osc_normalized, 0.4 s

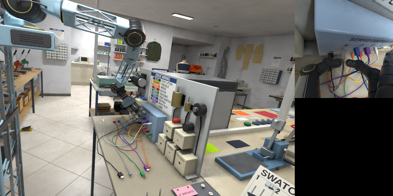R 712 111 118, 53 -42 -74, -19 -91 38, 10, tips 0 -18 158, 30 122 159, 0 15 160, -30 125 157. Base. Camera 230 -982 565, 43 87 -24, 90 -41 11

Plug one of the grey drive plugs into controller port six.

[0.016, -0.012, 0.018, 0.000, 0.000, 0.000, 0.99, 0.000, 0.025, 0.002, 0.000, 0.000, 0.000, 0.000, -0.035, 0.000, 0.000, 0.000, 0.000, 0.000, 0.000, 0.000]
